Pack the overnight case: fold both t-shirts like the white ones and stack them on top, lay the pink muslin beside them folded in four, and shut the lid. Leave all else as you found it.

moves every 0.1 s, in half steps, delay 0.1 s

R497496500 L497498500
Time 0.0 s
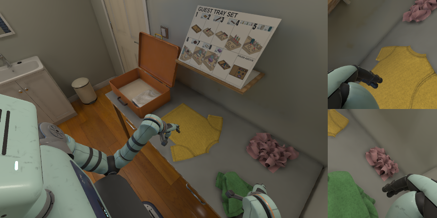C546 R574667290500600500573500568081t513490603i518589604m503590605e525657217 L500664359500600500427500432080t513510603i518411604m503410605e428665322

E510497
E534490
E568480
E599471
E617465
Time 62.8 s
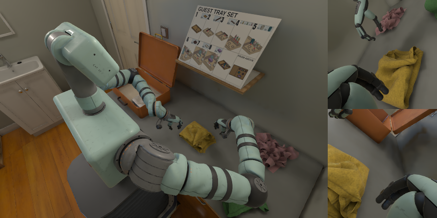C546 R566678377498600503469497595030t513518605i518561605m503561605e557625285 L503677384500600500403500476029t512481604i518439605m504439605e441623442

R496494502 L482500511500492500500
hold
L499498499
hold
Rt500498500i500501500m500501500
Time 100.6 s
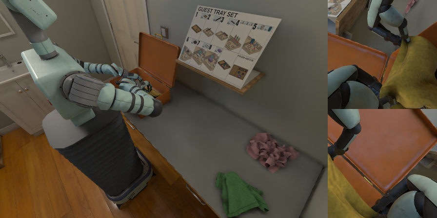C546 R463666462527593525573463557001t509527604i518539604m503542607e479630378 L442666485527593524404528500000t522463602i518450606m507454604e336632494

R525448520507496490500e522470512 L526448522505488488500
R528448520507494490500e523466510 L526450522505490488500
R529450522507494490500e523464510 L526450524507490487500
R529446524505494488500i495474483 L528446526505488486500
R529446524507494487500 L528446526505488486500
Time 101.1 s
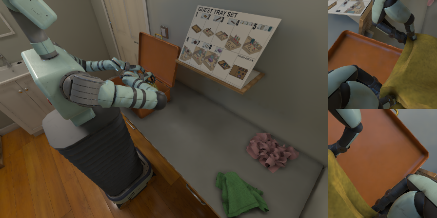C546 R471651470536588533565452558001t509527604i518539605m503542607e486619382 L451651493535588532409540490000t522463602i518450606m507454604e343632495

R531450526507494487500 L529450527504490487500
R532458527505492488500e520456511 L534458528504490487500
R536474528507494487500e516460512 L537474531505492486500
R538488530508496488500e509472511 L537488531507494487500
R531498526507498493500e503484511 L528500526507496490500
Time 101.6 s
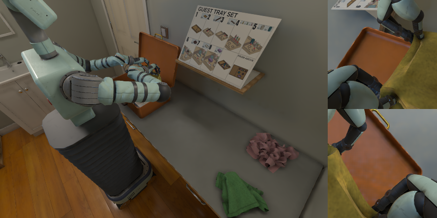C546 R480642477543581539557442558001t509527604i518539605m503542607e490611385 L460642501542582538415550485000t522462602i518450606m507454604e349632495

R522504518505498494500 L521504519507498493500
R509502508 L509502508
R500500500501500499500 L500498500
hold
hold
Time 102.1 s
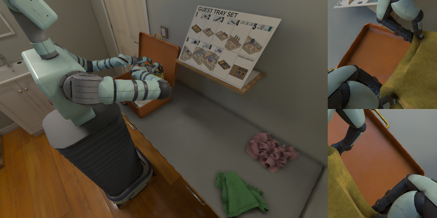C546 R484643481545579542554438557001t509528604i518539605m503542607e490609386 L464643504545579541417554486000t522462602i518450606m507454604e352633494

hold
hold
R500498497
hold
hold
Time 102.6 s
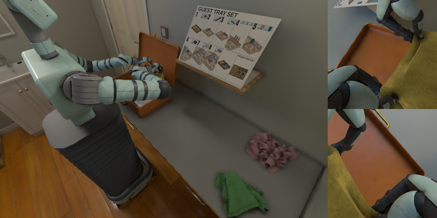C546 R484643481545579542555438557001t509528604i518539605m503542607e490609386 L464643504545579541417554486000t522462602i518450606m507454604e352633494

hold
hold
hold
hold
hold
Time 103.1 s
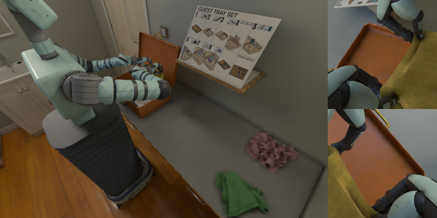C546 R484643481545579542555438557001t509528604i518539605m503542607e490609386 L463643504545579541417554486000t522462602i518450606m507454604e352633494

R498508496 L497506497
R495520493 L494518495
R491528492 L490528490501500499500
R487532488 L485532486e484512488
R482530481 L481528482
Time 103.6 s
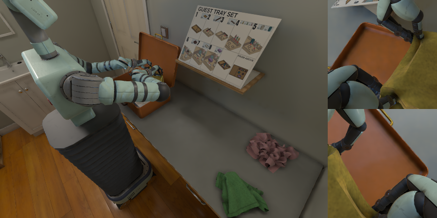C546 R483648480545579542554438557001t509528604i518539605m503542607e489611386 L462649503545579542417555486000t522462602i518450606m507454604e350635492

R479524478 L477524478
R473522473e494518492 L473520473
R469520471 L469518471
R471518470499500501500 L469518471499500501500
R471516470496500504500 L471518473497500503500
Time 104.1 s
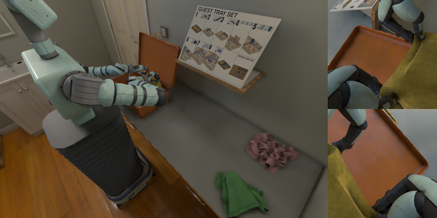C546 R476656474545579542555438557001t509528604i518539605m503542607e487618383 L455656497545579541417555486000t522462602i518450606m507454604e344640487

R472518471496500504500 L471516473496500504500
R471518473496500504500e493516490 L471514473495500506500
R472516471495500506500 L471516473495500506500
R473518473495500506500 L472518474495500506500
R475520474495500506500 L474520476495500506500
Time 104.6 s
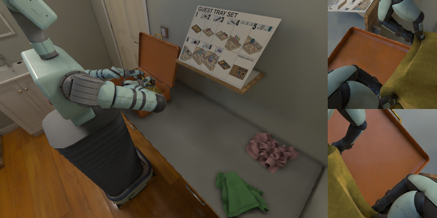C546 R468662466541583538558444560001t509527604i518539605m503542607e484624379 L447662489541583537415549484000t522463602i518450606m507454604e336643482

R474522476493500507500 L474522476493500507500
R475524477490500507500e493512493 L475524477492500509500
R476528475492500509500 L477526478492500509500
R479528478492500509500 L478528480492500509500
R479528481490500510500 L478530480490500510500e491500497
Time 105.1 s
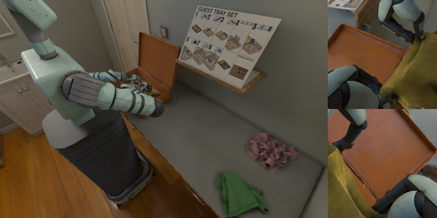C546 R461670460534589531562454563001t509527604i518539605m503542607e481629376 L440669483534589531411541481000t522463602i518450606m507454604e331644479

R479530481489498512500 L479530481489498512500e494498500
R482532481489498512500 L482532484489500512500
R484534482489500512500 L484532485489500512500
R485534484489500512500e496506499 L484534485489500512500
R487534485488500513500e499502501 L485536486488500513500
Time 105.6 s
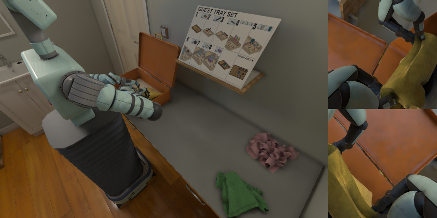C546 R456680455524595522566467568001t509527604i518539605m503542607e479632374 L435679478524595522407529477000t522463602i518450606m507454604e330644478

R488536486488500513500e497502500 L487536488488500513500
R490536488488500513500e494502500 L488536489489500512500
R491536489489500512500e496502502 L488534489489500512500
R491528492492500509500 L491528492490500510500
R495518493493500507500 L494518495493500507500
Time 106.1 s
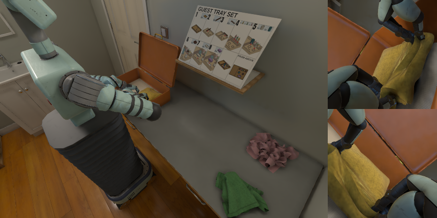C546 R453689453514598513569481570001t510527604i518539604m503542607e478632375 L432689475514598512405517475000t522463602i518450606m507455604e330644478

R497508494 L497508497
hold
R500500497
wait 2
R498502496497498503500 L498500496499500504500
R498506493495498506500 L497504494495500509500
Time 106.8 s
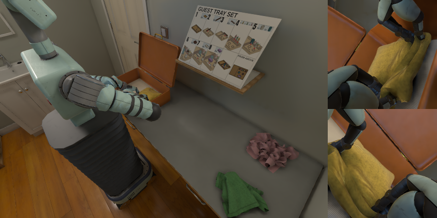C546 R452691452511599511569484570001t510527604i518539604m503541607e477633375 L431691475512599510404514474000t522463602i518450606m507455604e331644479

R498508493493500507500 L497506494492500509500
R497508492492500509500 L495506493493498507500
R495508490490500507500 L494506492495498509500m497511494
R497510489492500506500 L495508490493500510500
R498508493496498504500
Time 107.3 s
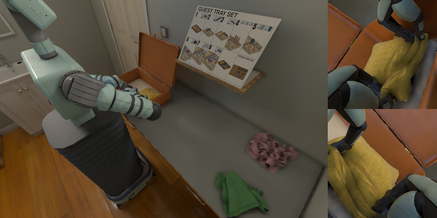C546 R451692451505600504570494571001t510527604i518539604m503541607e478632375 L430692474505600505404506473000t522463602i517450606m506455604e333644480

Rm502483489
L499506499
R503508497
hold
hold
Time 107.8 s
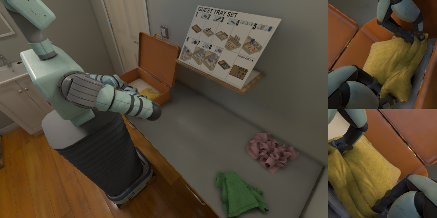C546 R450692450502600503569496572001t510527604i518539604m503541607e478632375 L430692473503600503404504473000t521463602i517450606m504457603e334643480

hold
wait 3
R503498500500500500500 L503498500500500500500
hold
R504502501
hold
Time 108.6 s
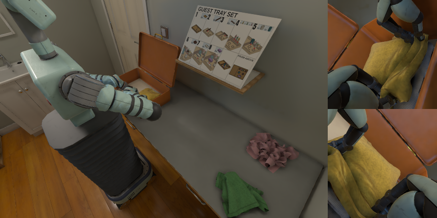C546 R450692450502600503570497572001t510527604i518539604m503541607e478632375 L430692473503600503404504474000t521463602i517450606m504457603e334643480

L500500500
hold
R501498499500500500500 L501498499
hold
hold
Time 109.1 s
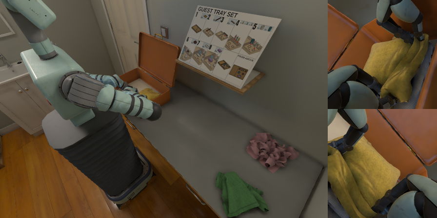C546 R450692450502600503570497572001t510527604i518539604m503541607e478632375 L430692473503600503404504474000t521463602i517450606m504457603e334643480

hold
Rt508541477i495475483 Lt498470481
Rt507535484i497482489m501488492 Lt496477488i499524489m500506497
Rt504519495i499496497m500498496 Lt493492498i500512496m500501500
Rt503506500i500507501m500505499 Lt491504502i501504499m500496502
Rt503504500i500507501m500505499 Lt491505502i501503499
Rt503504499i499506500m500504498 Lt490504501m500496501
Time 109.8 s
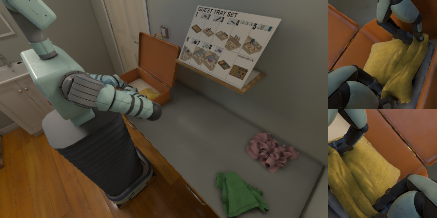C546 R450692450502600503570497572004t511528605i518544605m503545606e478632375 L430692473503600503404504474002t519468604i518450606m503455605e334643480

Rt503504499i499506500m500503499 Lt492503500i500501499m500495501
R504504498t503502499i499507500m500504499 L500504500t493502500i500501499m500495501
R504510498500500497500t502501499i500506500m500502500 L499508501m501496501
R504508498 L497506500500500503500t498500499i500500499m501497500
Rt501498500i500508501m500502501 Lt500501499i499498499m500496500
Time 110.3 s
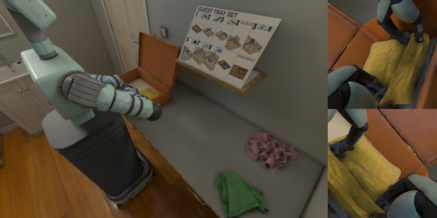C546 R450693450502600503569496572007t513530604i517549604m503550605e478632375 L430693473503600503404504473010t509473605i518451605m504450605e334643480

Rt501497500 L500504500t501502499i499498499m500495500
Rt500494500i500511502m500504501 L501502501t501503499i499497499m500495500
R504502498t500494500i500511502m500504500 Lt503503500i500495500m500494500
Rt500493500i500512502m500505500 Lt503503501i500493501m500493501
R503502500t499492500i500513502m500505500 L500498500t502503501i500492501m500492501
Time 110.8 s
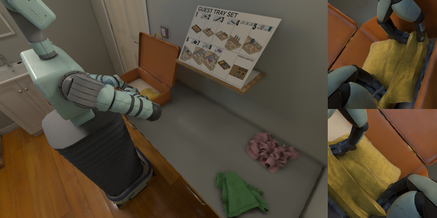C546 R451693450503600503569496572015t514526604i517553604m503553605e478632374 L430693473502600503404503473016t510476604i517448604m504445604e334643480

R503500500t499492500i500513501m500504500 Lt501504500i500490501m500492501
R501498499t499491500i500514501m500504500 L500496500t501504500i500490501m499492501
R500494497t499493500i501513501 L499490499i500492501m499494500
R495476493t499499501 L494474492t500502500
R491456489t500506500i500498500m500498500 L488456489m500499500
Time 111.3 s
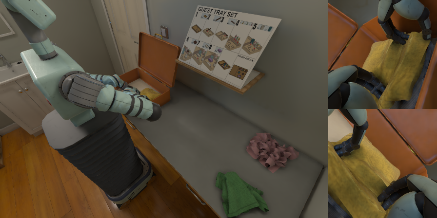C546 R450692450503600503570496572035t513515604i517566605m503560605e478632374 L429692473502600503404503473032t513481605i517436605m503435605e334643480

R493444490t501519497i500485498m500493498e508492497 L488444495500500497500t500501500i500503500m500504500
R497438494503500497500t503531490i499475495m501489497e511488500 L489438503500500494500i500505500m500505500
R506438497504502496500t500497500i500500501m500503500e513488498 L487442520500500494500
R514442497503502497500t499494502i500502501m500501501 L483444533498500496500m500502500
R521452498503498497500t498482505i500508502m500508502 L479450540500500494500
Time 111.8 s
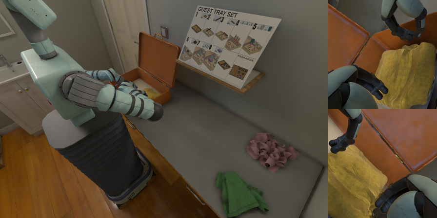C546 R450678448504600504570494571004t514536600i517552603m504553603e481630373 L426678474505600503404506473031t513482605i517438605m503438605e330640484

R525458496503496497500 L476454541501498493500
R532462492501494499500i500502500 L475458539501498493500
R542468487500490500500 L470462541501498493500
R555472485500488500500e546448469 L466466542501496493500
R560476482500490500500e544446464 L468470544504496493500
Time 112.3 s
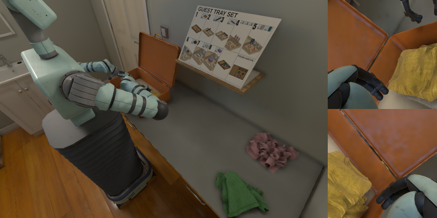C546 R458667447505600506566492575030t512518605i517560605m504561605e488624368 L420666486511599503405512472030t513482605i517439605m503439605e320630491

R552484482500492500500e531458466 L473476535503498494500
R538492489500494500500 L480484525501498496500
R520494494 L489492512
hold
L499498499
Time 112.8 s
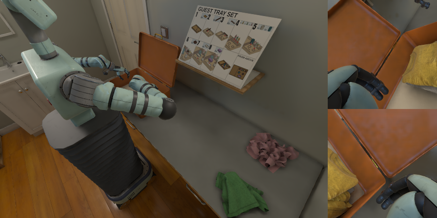C546 R470664444505600506561492579030t512518605i517560605m504561605e496614361 L414661494516599505406516470030t513482605i517439605m503439605e311622493

hold
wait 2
R504498493t500501500i500499500m500499500 L515498492
R508498488501498499500t500502500i500498500m500498500 L532498489500502503500t500501500
R512498484501496499500t501506499 L548500484
R515498481500496500500t500502500m500498500 L559500481500504503500i500499500m500499500
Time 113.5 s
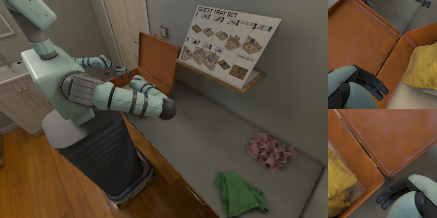C546 R471664442506600507560491580028t512519605i517559605m504559605e496613358 L418661493515599504406515471030t513482605i517439605m503439605e319626494

R513498480500496500500t501505499i500498500 L562502481499504504500
R513498480500496500500t501511497i500493498m500496498 L562504481499504504500t500501500
R512498481500496500500t500501500i501500500m500499500 L559506481499504504500
R511498483500496500500t500507498i500495499m500497499 L557506482500504503500i500499500
R511498485t499496502i500502501m500500501 L559508484500504503500
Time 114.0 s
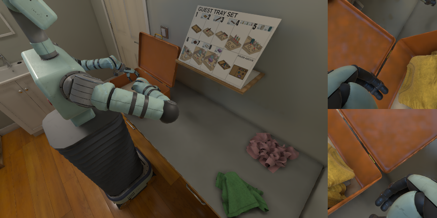C546 R475664438505600507557491582015t513528603i518555604m504556604e498610352 L434663489511599503404511474032t512483605i517438605m503438605e334631495

R509496487500496500500t500501500i500499500m500499500 L557510482499504504500t500501500m500499500
R508496488t501513496i500492498m500495499 L557510482499504504500
R507498490500496500500t500499501i500498501m500497501 L557510485
R505498491501496499500t500505499i500498500m500498500 L557512485500502503500
R505498491501494499500t499493503i500503502m500500501 L559512484500502506500
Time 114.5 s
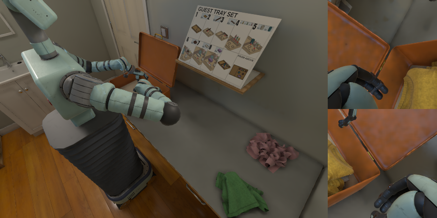C546 R478664435505600507554492584005t513534602i518550604m504553604e499608348 L450667484507600502403507477034t512484605i517437605m503437605e352634493

R504500493500494500500t500495501i500501500 L564514483499502507500
R504500493500494500500t500496501 L569518482499500507500
R504500493500494500500t500498500m500499500 L567522483499500507500
R503500494500494500500i500501500 L560526485497500509500
R501500496500494500500i500499500 L545530490496500507500
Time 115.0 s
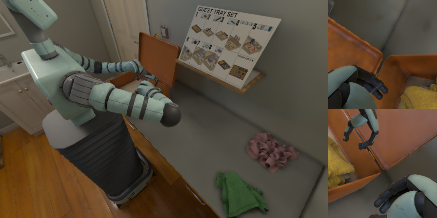C546 R480665433505600507549491587013t513527604i518552605m504552605e499605344 L470673480499600500402499478034t512484605i517437605m503437605e377632487

R500500497500494500500 L531534493497500506500
L514542497500500503500
L501550499
L497544500
L496532499
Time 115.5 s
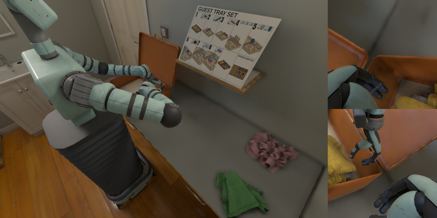C546 R480665432505600508546491588012t513527604i518551605m504552605e499605343 L476686478494600499403494478034t512484605i517437605m503437605e383633481

L497516500
hold
L497496500
hold
hold
hold
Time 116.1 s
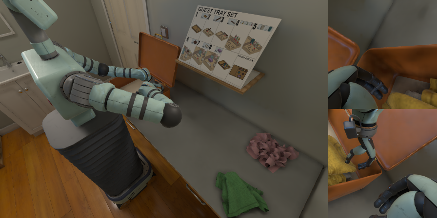C546 R480665432505600508546491588012t513527604i518551605m504552605e499605343 L476689478495600499403495478034t512484605i517437605m503437605e383633481

R496498502 L496498502
hold
L496496502
R497496500
hold
hold
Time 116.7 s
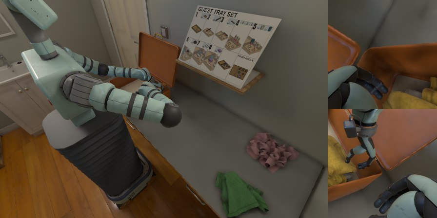C546 R480665433505600508546491588012t513527604i518551605m504552605e499605344 L476689479495600499403495478034t512484605i517437605m503437605e382633481

hold
L499504499
L499510499
L497510497
L497510497
L496512499
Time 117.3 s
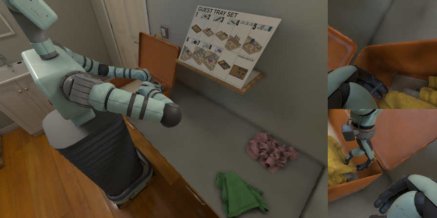C546 R480665433505600508546491588012t513527604i518551605m504552605e499605344 L476691478495600499403495478034t512484605i517437605m503437605e383634480

L497512497
hold
Lt501500500
R497498500 L497502500
Lt502500500
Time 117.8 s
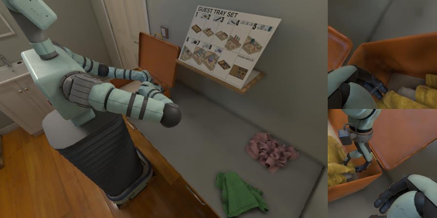C546 R480665433505600508546491588012t513527604i518551605m504552605e499605344 L476693478495600499403494478035t512485604i517437605m503437605e383634479

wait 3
L496502499t501497500i500503500m500503500
L494502497t501492499i500505499
L493500499t503477494i500515497m501508498
L493500499t505463486i499523492m501512496
L493502499t505464483i499523491m501514495
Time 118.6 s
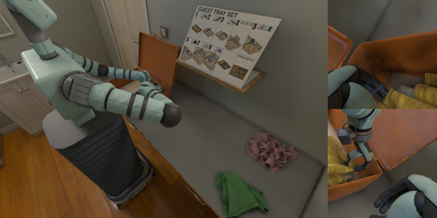C546 R480665433505600508546491588012t513527604i518551605m504552605e499605344 L475693478495600499403494478015t513472602i517447604m504442604e382634479

L493500499t503477488i500517493m500512496
L493498499t504479488i501518492m500508498
L493498499t505478488i503520492m500506499
L493498499t505476486i502521490m500506498
L493498499t504476486i500523490m500505499
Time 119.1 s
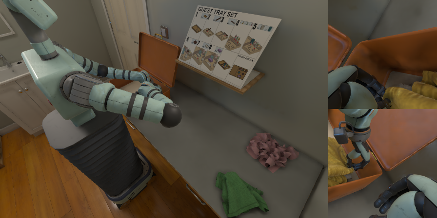C546 R480665433505600508546491588012t513527604i518551605m504552605e499605344 L474694478495600499403495478000t513461600i516450604m504456601e381635480

L493498499t504476485i500524489m500505499
L493498499t504476485i498525488
Lt505475484i498526487m500505498
Li499527487m501505498
Lm501505498
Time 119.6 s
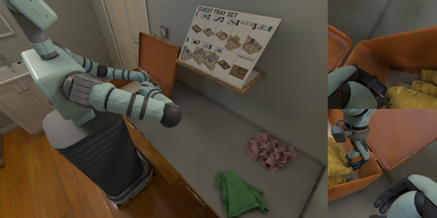C546 R480665433505600508546491588012t513527604i518551605m504552605e499605344 L473694478495600499403495478000t513459600i518450605m504460600e380635480

Lt505475483
Lt505474483i498527486
Lm500504498
Lt505473482i498528485
hold
Lm499505498
hold
Lt505472482
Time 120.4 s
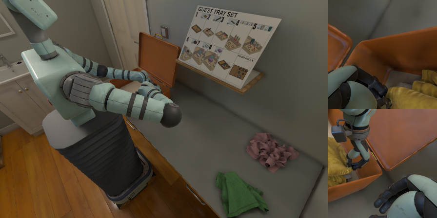C546 R480665433505600508546491588012t513527604i518551605m504552605e499605344 L473693478495600499403495478000t513460601i518451606m504462601e380635480

hold
L497498500500502500500i497529485
L494490500501506496500t505472481m501504498
L493482502501510493500i497530484
L492474503501516490500t505471481
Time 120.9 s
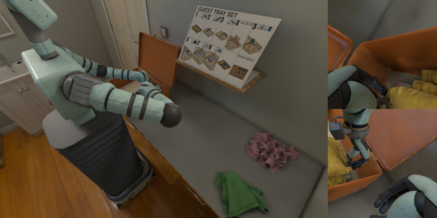C546 R480665433505600508546491588012t513527604i518551605m504552605e499605344 L473692478497600500402497481000t513459601i519451606m503464601e379636481

L490470505501520487500m501504498
L489470506502520486500i497530483e476486532
L489472506499520486500t505471480i496531483e477484531
L489474506497520486500
L489476506497520486500m501504498
